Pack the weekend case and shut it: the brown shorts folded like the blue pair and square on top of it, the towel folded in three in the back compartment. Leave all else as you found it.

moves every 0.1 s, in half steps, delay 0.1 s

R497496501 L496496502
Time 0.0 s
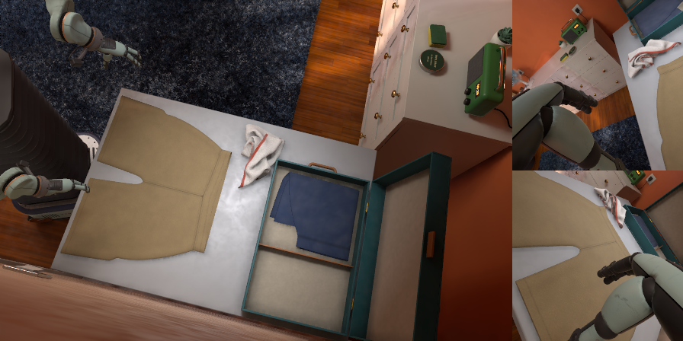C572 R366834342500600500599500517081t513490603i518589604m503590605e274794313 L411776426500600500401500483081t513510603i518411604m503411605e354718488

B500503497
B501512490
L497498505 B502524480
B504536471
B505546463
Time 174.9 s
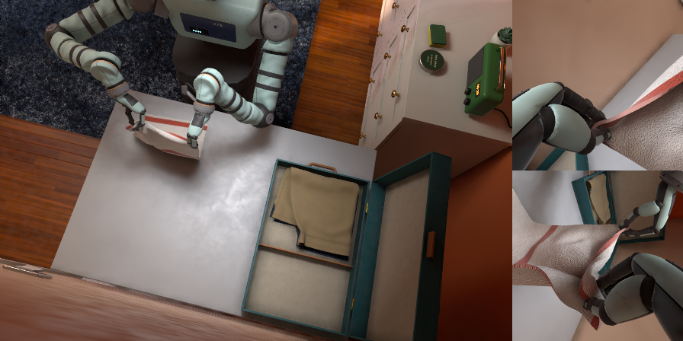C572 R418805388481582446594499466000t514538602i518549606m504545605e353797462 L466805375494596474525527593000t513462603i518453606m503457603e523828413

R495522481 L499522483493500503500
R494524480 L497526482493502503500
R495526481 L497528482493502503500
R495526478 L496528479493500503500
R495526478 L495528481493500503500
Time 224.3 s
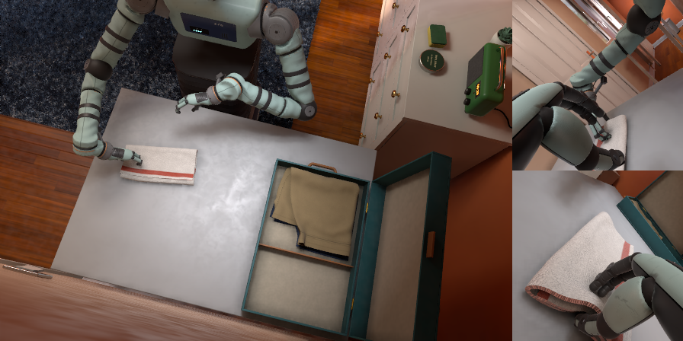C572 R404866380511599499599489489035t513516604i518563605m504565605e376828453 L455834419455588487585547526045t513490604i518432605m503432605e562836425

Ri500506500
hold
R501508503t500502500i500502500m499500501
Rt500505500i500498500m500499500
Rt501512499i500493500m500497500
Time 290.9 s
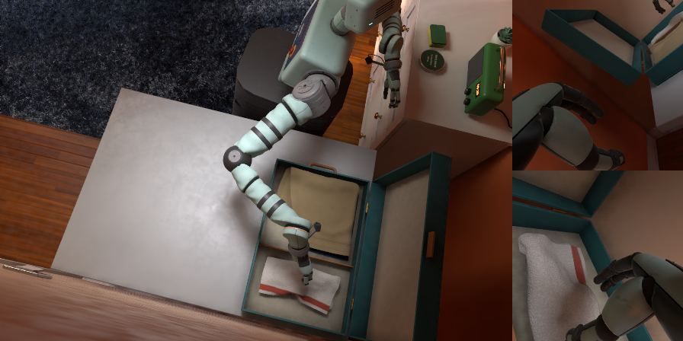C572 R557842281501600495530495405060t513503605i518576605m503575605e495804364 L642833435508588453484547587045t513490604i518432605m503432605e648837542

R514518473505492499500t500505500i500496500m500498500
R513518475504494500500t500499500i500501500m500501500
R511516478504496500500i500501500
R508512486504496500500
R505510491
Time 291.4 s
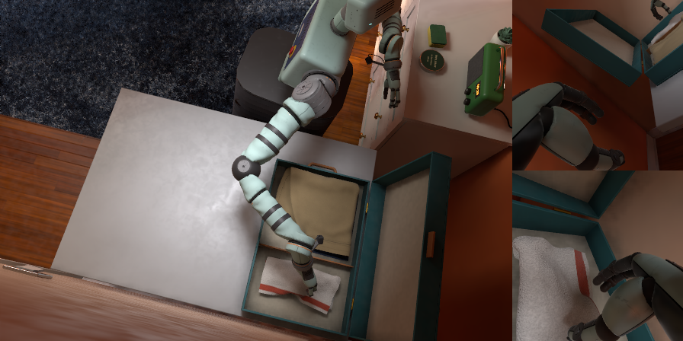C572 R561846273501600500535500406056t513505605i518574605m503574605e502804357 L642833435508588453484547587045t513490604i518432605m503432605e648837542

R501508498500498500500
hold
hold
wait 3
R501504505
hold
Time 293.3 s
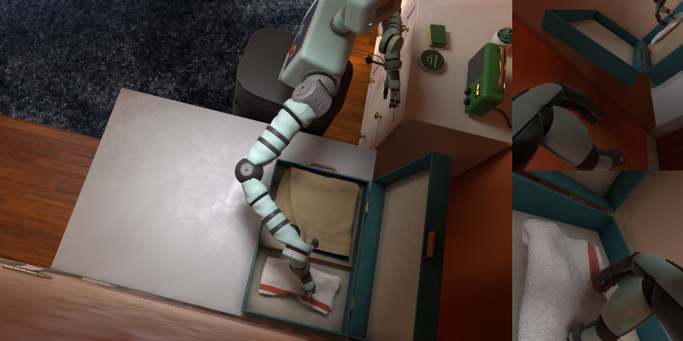C572 R561856272500600500542500409057t513505605i517574605m503575605e504809356 L642833435508588453484547587045t513490604i518432605m503432605e648837542

R495526504500494500500
R495520504501496498500
R497516505
R497510505500498500500
hold
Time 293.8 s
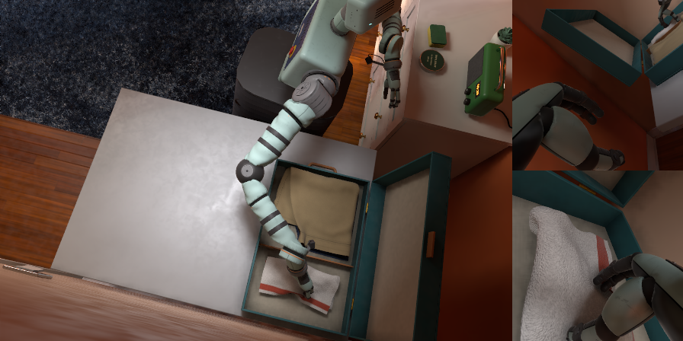C572 R560861272500600500545500411057t513504605i517574605m503575605e505811357 L642833435508588453484547587045t513490604i518432605m503432605e648837542

hold
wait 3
R500506504t499499499
hold
R498506503
R498506503
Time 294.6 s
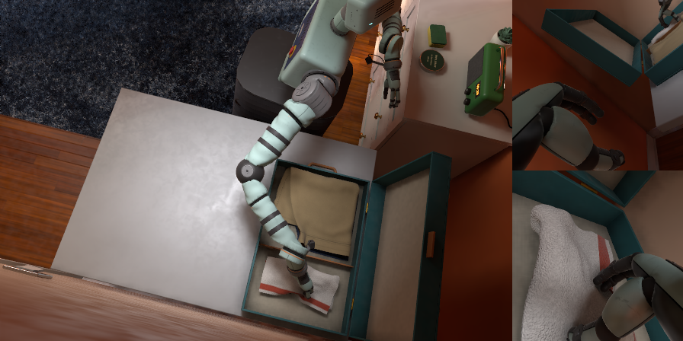C572 R560862272500600500546500411058t513504604i517574605m503575605e505812357 L642833435508588453484547587045t513490604i518432605m503432605e648837542

R497506505
R497506505
R498506503t500500501
hold
hold
hold
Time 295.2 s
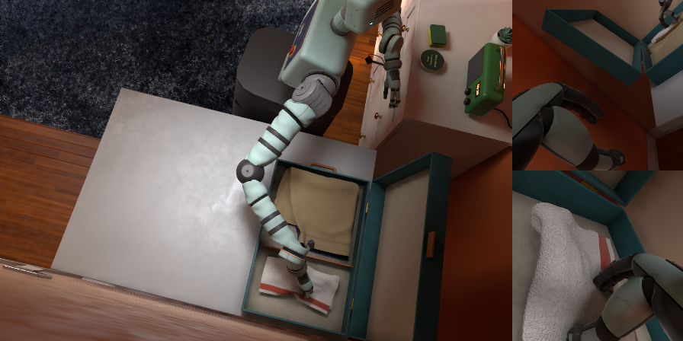C572 R560862272500600500546500411058t513504605i518574605m503575605e505812357 L642833435508588453484547587045t513490604i518432605m503432605e648837542

Rt499500500
hold
Rt499498500i501503500m501502500
R498506503t499497500
Rt499495499i500505499m501504500
R500506504m500505500
Rt500494499i500506499m500506500
R498506503t500495500i500505500m500506500
Rt500495500
R497506505m499504500
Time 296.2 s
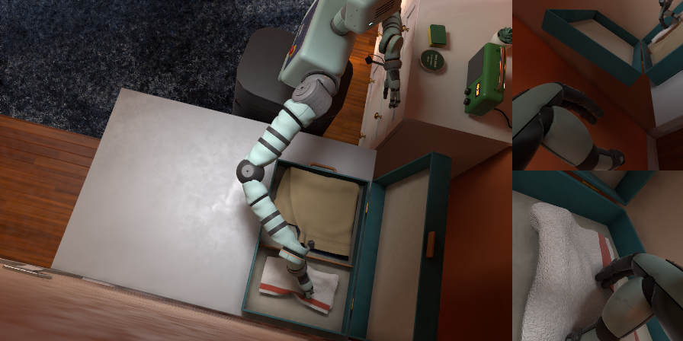C572 R560863272500600500546500411070t512498604i518581605m504580605e506812357 L642833435508588453484547587045t513490604i518432605m503432605e648837542

Rt501496499i500503500m499505500
R500506504
R498508503t501494499i500504500m499506500
R498506503
hold
Ri500499500
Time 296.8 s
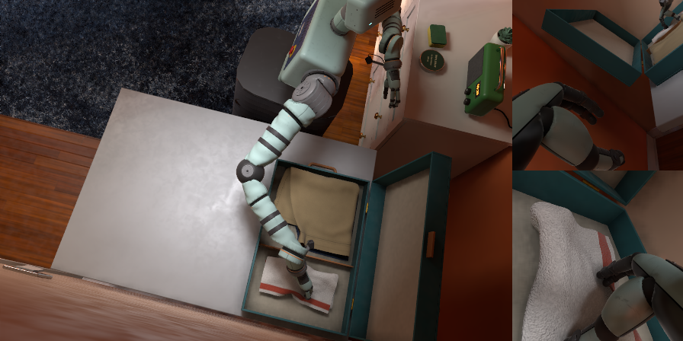C572 R560863272500600500546500411081t513492604i518587605m503585605e506812357 L642833435508588453484547587045t513490604i518432605m503432605e648837542

R498508503t500497499i500501500m500505500
hold
Rt500496498i500502499m500506499
Ri500502499m500506499
Rt500498499
Rt501500500
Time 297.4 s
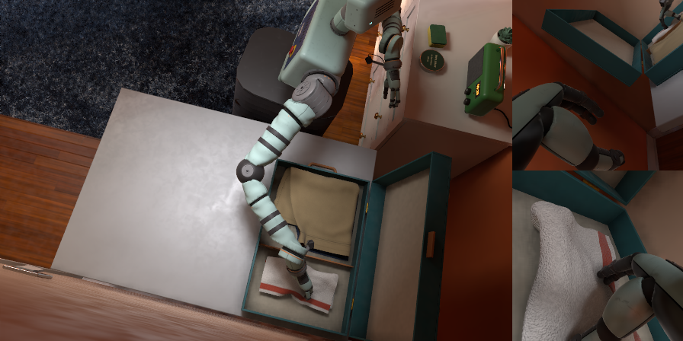C572 R560863272500600500546500411081t513490602i518588604m503589605e506812357 L642833435508588453484547587045t513490604i518432605m503432605e648837542

Rt500502501
Rt500503501
R501508503t500504501
Rt500505501i500499500m500503500
Rt501505501i500498500
Ri500497501m500502500
Rt501503500i500495501
Ri500494502
R498508503i500493502
Rt500502501i500493502
Ri500492502
Rm500502500
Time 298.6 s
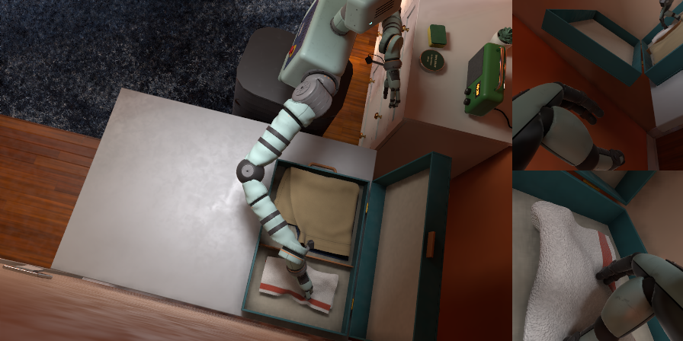C572 R560863272500600500546500411079t513494603i518583606m503588605e506813357 L642833435508588453484547587045t513490604i518432605m503432605e648837542

Ri500493501
Rt500501500m500502499
Ri500494501
Ri500495501
R498506503i500495501
Ri500494501
R498508503
hold
hold
Ri500496501m500501501
Rt499501500
hold
hold
Ri500497500
Ri500498500
Ri500499500
Ri500499500
Rm501502499
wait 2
Rm500501500
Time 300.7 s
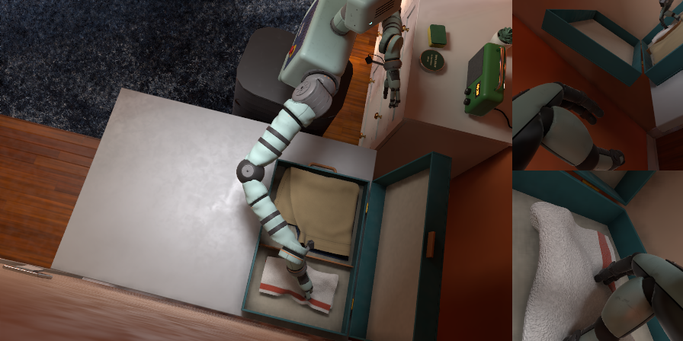C572 R560863272500600500546500411077t513495604i517580606m503588605e506813357 L642833435508588453484547587045t513490604i518432605m503432605e648837542

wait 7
Ri499498500
hold
hold
Rt499501499m501500500
Ri500497500
Ri500497501
Rt499503501i500494502m500497501
Rt500500501i500498501m500502501
hold
Ri500501499m500503500
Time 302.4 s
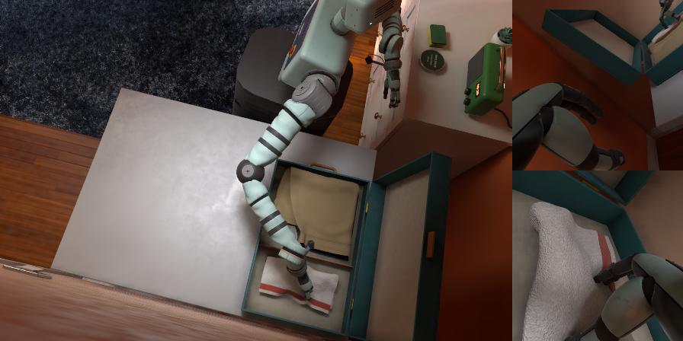C572 R560863271500600499546499411076t513495603i517579607m503588606e506813357 L642833435508588453484547587045t513490604i518432605m503432605e648837542

R497508505t500500499i500501499m500503499
Rt500499499i500502499m500504499
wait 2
Rt501499499i499500500
Ri499499500m500504499
hold
Rt501499500
Ri500498501
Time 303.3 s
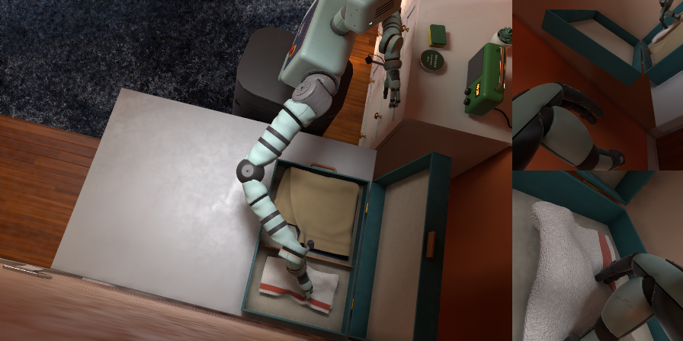C572 R560863272500600500546500411078t513495602i517581606m503590605e506813357 L642833435508588453484547587045t513490604i518432605m503432605e648837542

Ri500497501m500503500
Rt501499500
hold
hold
Rt502499500
hold
Ri499498500
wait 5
Ri500498501
R498508503
Rm500502500
Ri500498500
hold
Ri500499500
hold
Rm500503499
Ri500499500
hold
R500506504i500499500
Ri500499500
R498508503
hold
hold
hold
Rm499502500
hold
Ri499498500
hold
Ri500497501
hold
Ri500496501
Ri500497500
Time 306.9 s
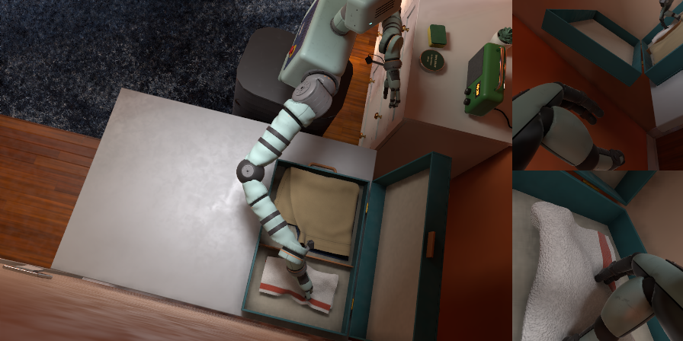C572 R560863272500600499546499411078t514494602i517580606m503590605e506813357 L642833435508588453484547587045t513490604i518432605m503432605e648837542

hold
Ri500498500
Ri500497501m500503500
Ri500496501
hold
Ri500497500
hold
hold
Ri500496501
hold
Rm500503499
hold
hold
hold
Ri500497500
hold
hold
Rm499503500
Ri499496501
hold
Ri500495501
Ri500496501
hold
Rm500503499
Ri500497500
hold
Ri500498500
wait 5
Ri500497501
hold
hold
Rm500503500
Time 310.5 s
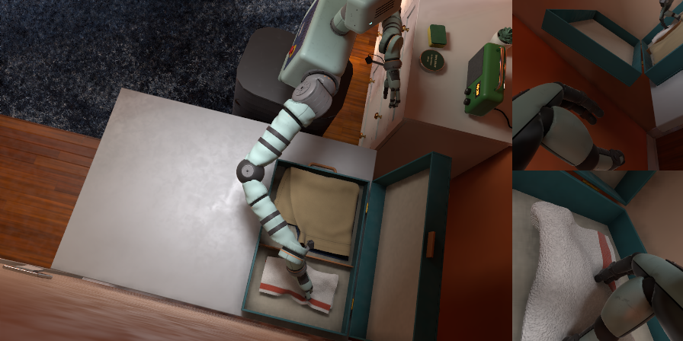C572 R560863272500600499546499411079t514494602i517580606m503590605e506813357 L642833435508588453484547587045t513490604i518432605m503432605e648837542

hold
Ri500498500
Ri500499500
hold
Ri500499500m499502500
hold
Ri500499500
hold
hold
hold
Ri500499500
hold
hold
hold
hold
Ri500498500
hold
Ri500497501
hold
hold
Rm500501499
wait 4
Ri500498500
Rm500501500
Ri500499500
hold
Rm500501501
hold
hold
R498492503t499506503i500496501m500498500
R500486504t499505503i500499500m500495500
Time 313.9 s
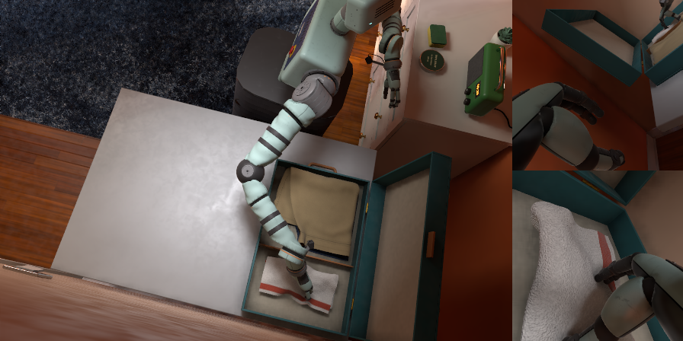C572 R560863272500600499546499411079t514494602i518580606m504590606e506813357 L642833435508588453484547587045t513490604i518432605m503432605e648837542

R500480504503502499500t498504502i500500499
R499470506503504499500i500502499m500496500
R500464507i500502499m500496500
R501464505500504500500t500499500m500501500
R504470505502508501500t500508501i500494501m500498500
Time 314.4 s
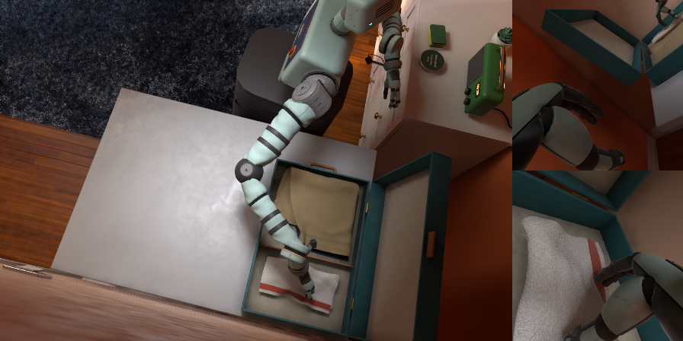C572 R560854272500600500544500410071t513498605i518580605m504583605e504807356 L642833435508588453484547587045t513490604i518432605m503432605e648837542

R507476504503510499500t500500499i500501500m500498500
R510484503503516499500t500504500i500497500m500498500
R510494503503522499500t500510500i500494500m500495500
R510500506503524499500t500497500i500502500m500498500
R515502507501524498500m500499500
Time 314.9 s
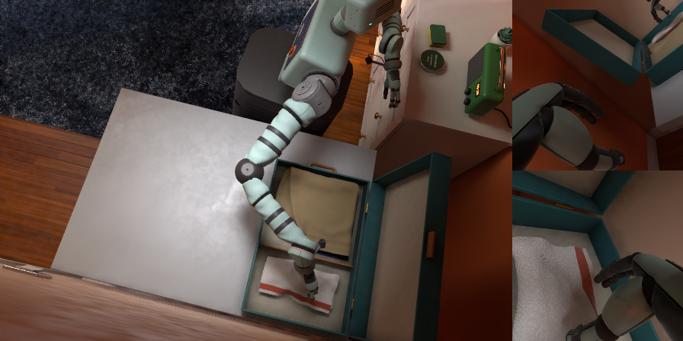C572 R562849271500600502531502405063t513503605i517576606m504582605e504804354 L642833435508588453484547587045t513490604i518432605m503432605e648837542

R513504506501524498500
R513504506504524498500
R515504507504524498500
R515504507503524499500
R514504508503524499500
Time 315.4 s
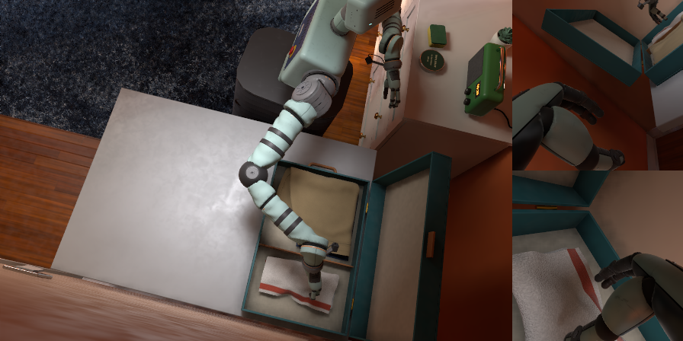C572 R567849272502600503507503400069t513499605i518580606m504580605e508802351 L642833435508588453484547587045t513490604i518432605m503432605e648837542

R512504507503524499500
R512504507503524499500
R512506507503524499500
R512506507505524499500
R511504509505524499500
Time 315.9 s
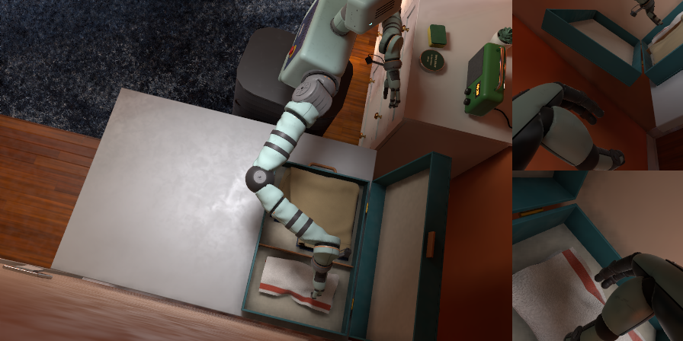C572 R571849272502600504483505402069t513498605i518580606m504580605e513799347 L642833435508588453484547587045t513490604i518432605m503432605e648837542

R511504509503524499500e568500464
R511504509503524499500e569506467
R511504509503524499500
R509504508503524499500
R506502509503526499500
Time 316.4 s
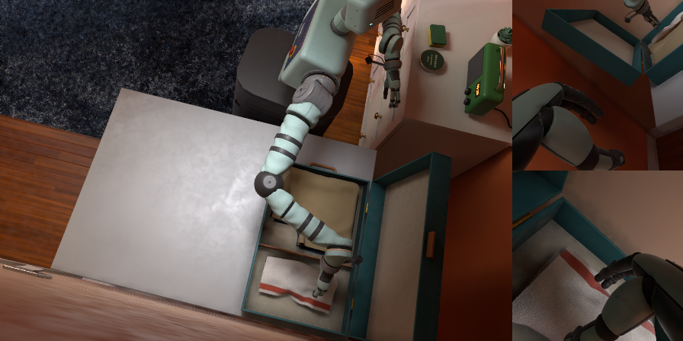C572 R575849272504600506460507409069t513498605i518580606m504580605e519798343 L642833435508588453484547587045t513490604i518432605m503432605e648837542

R501504510502526501500
R495506509503526502500
R490508508503526502500
R487510511503524502500
R482510510502522504500
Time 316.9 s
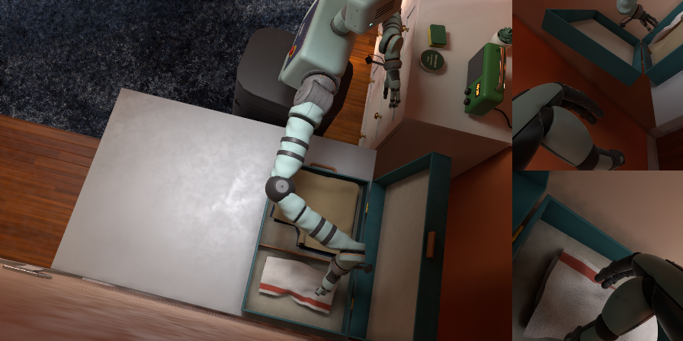C572 R580849272506600507439509421069t513498605i518580606m504580605e528795339 L642833435508588453484547587045t513490604i518432605m503432605e648837542

R480512509502518504500
R476512509502512504500
R473510509
R470510510501504503500
hold
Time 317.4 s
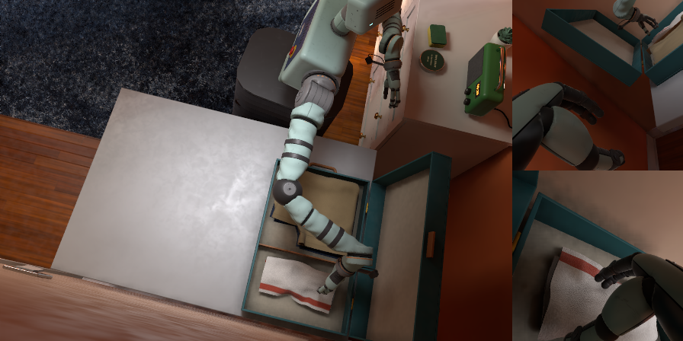C572 R582849272507600507430510429069t513498605i518580606m504580605e532795338 L642833435508588453484547587045t513490604i518432605m503432605e648837542

hold
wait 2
R467512508
R463512508
R463512508
R464510509
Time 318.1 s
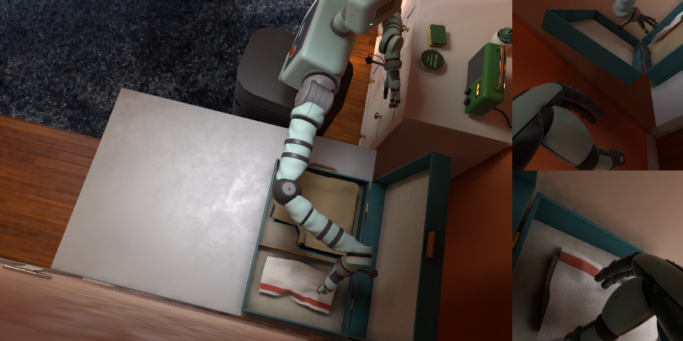C572 R581849272507599507430510429069t513498605i518580606m504580605e532795338 L642833435508588453484547587045t513490604i518432605m503432605e648837542

hold
hold
hold
R468512511501498505500t500501500
R468510511500492504500t500507501i500496501m500497500
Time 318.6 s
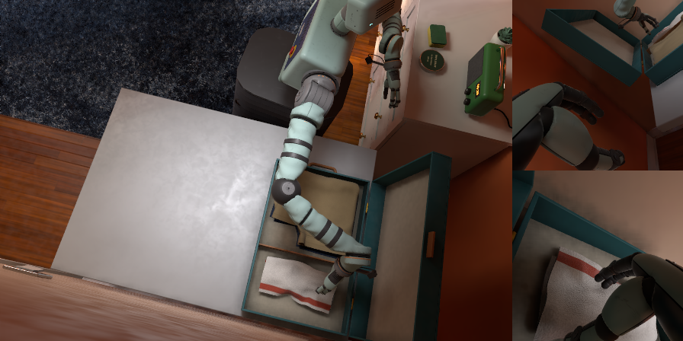C572 R581849272507600507431510428069t513498605i518580606m504580605e531795338 L642833435508588453484547587045t513490604i518432605m503432605e648837542

R468508511500484504500t500501500i500500499m500498500
R468508511500478504500t500505500i500497500m500498500
R469508512500474504500t501517500i500490501m500494500
R472508511499472502500t500499500i500499500m500499500
R477506512499470502500t500495499i500502499m500501500
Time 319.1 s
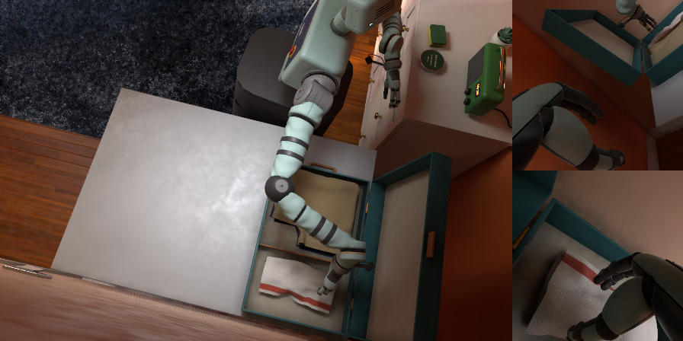C572 R580848272505600506449507414051t513510606i518573607m504575606e525795340 L642833435508588453484547587045t513490604i518432605m503432605e648837542

R483504513499470502500
R486504512497470501500
R487504511497468501500i500501500
R491502511498468499500
R493502512498468499500
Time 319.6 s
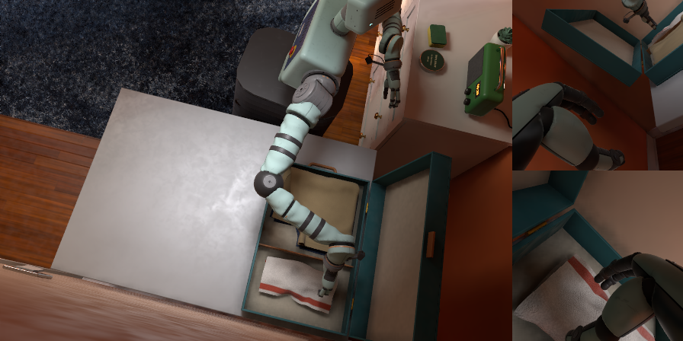C572 R577847273502600504474504403065t513501604i518578605m504578605e518797344 L642833435508588453484547587045t513490604i518432605m503432605e648837542

R494502510498468499500
R492502509500468500500
R492502509497468501500
R495500509497468501500
R493500508498468499500
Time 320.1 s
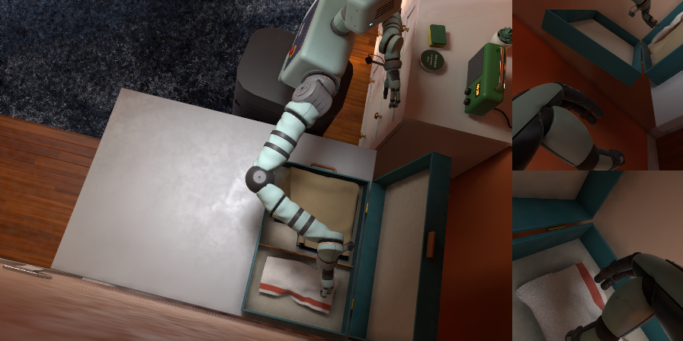C572 R575846273500600501508501400065t513501604i518578605m504578605e511801348 L642833435508588453484547587045t513490604i518432605m503432605e648837542

R493502508498468499500
R495504509500470500500
R496502507500470500500
R496504507500468500500
R496504507501468498500
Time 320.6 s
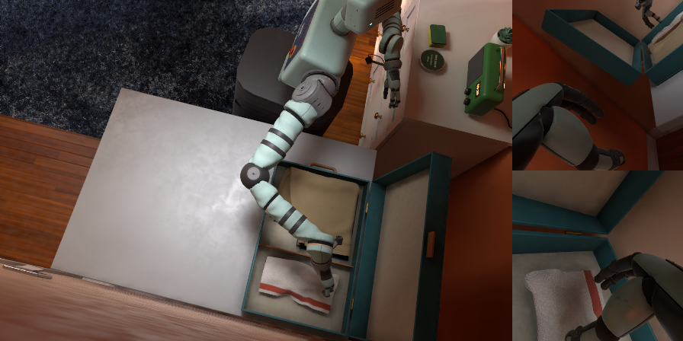C572 R574846273499600499534500406065t513501604i518578605m504578605e508802351 L642833435508588453484547587045t513490604i518432605m503432605e648837542

R496504507501468498500
R496506507501468498500
R497504505501468498500
R497504505500468500500
R497504505500468500500
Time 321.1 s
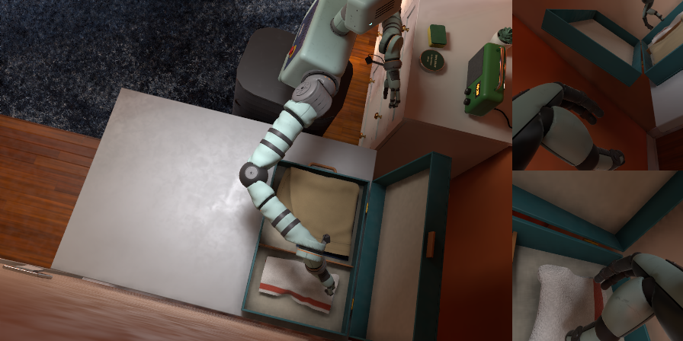C572 R574846273500600499561499421065t513501604i518578605m504578605e508805352 L642833435508588453484547587045t513490604i518432605m503432605e648837542

R496504507501468498500
R496504507501468498500
R496506507500468500500
R496506507502468501500
R496504507503468499500
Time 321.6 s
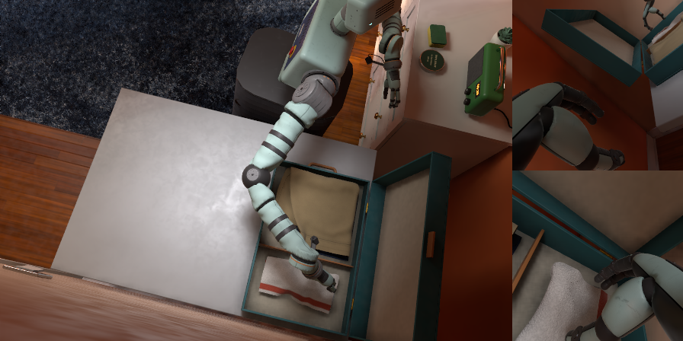C572 R573847274500600499582499443065t513500604i518578605m504578605e510807351 L642833435508588453484547587045t513490604i518432605m503432605e648837542

R497504505501468498500
R497504505500470500500
R498504508500472500500
R498504508500474500500
R498504508500480500500
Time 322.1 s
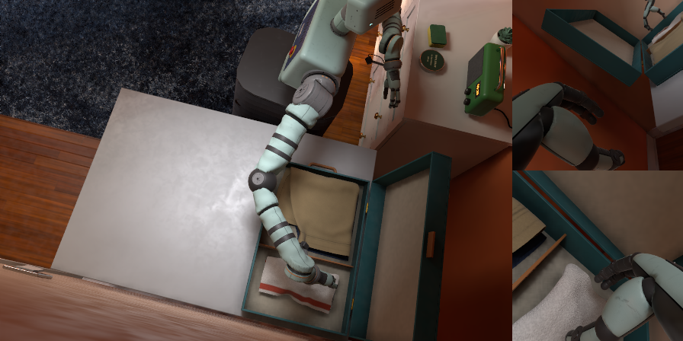C572 R572847274501600499595499469065t513500604i518578605m504578605e515808348 L642833435508588453484547587045t513490604i518432605m503432605e648837542

R498502508503486499500
hold
R499504506500498500500
R498504508
hold
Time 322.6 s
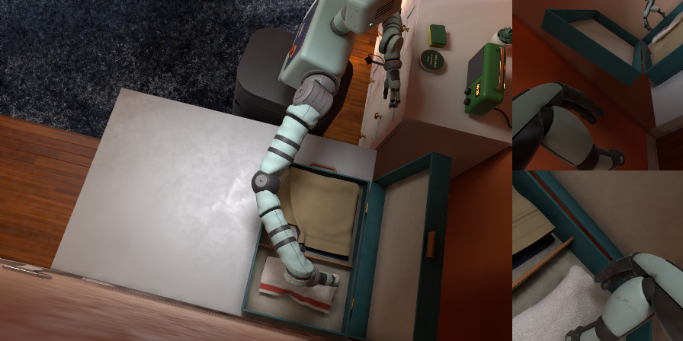C572 R572847274501600500597499478065t513500604i518578605m504578605e517808347 L642833435508588453484547587045t513490604i518432605m503432605e648837542

hold
R500506504
R501510505
R501512505
R502514504500498500500
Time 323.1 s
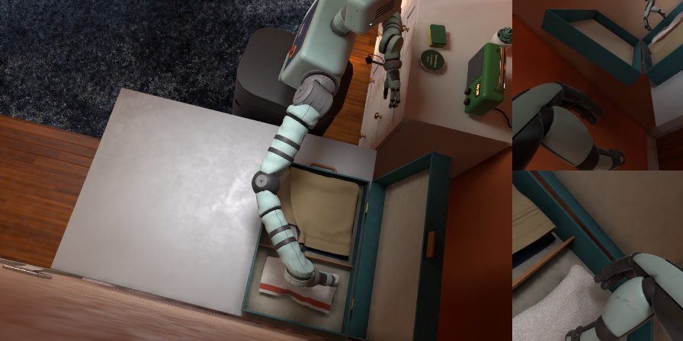C572 R572848274500600500597500478065t513500604i518578605m504578605e518808347 L642833435508588453484547587045t513490604i518432605m503432605e648837542

R504514505
R503512507503498499500
R501512505
R502512504500498500500
R503512507
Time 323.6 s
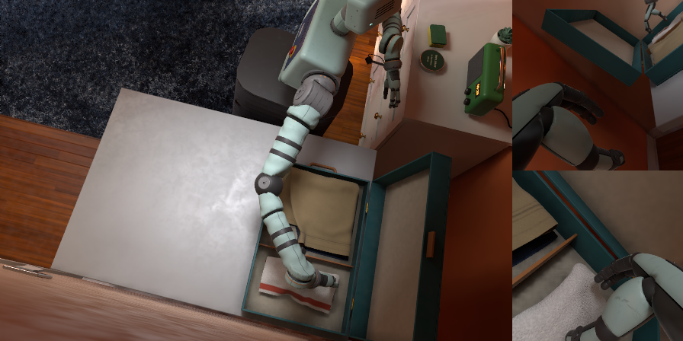C572 R574851273500600500598500479065t513500604i518578605m504578605e520809346 L642833435508588453484547587045t513490604i518432605m503432605e648837542

R503512507500498500500
R502512508
R502514508
R501514510
R501512510500498500500
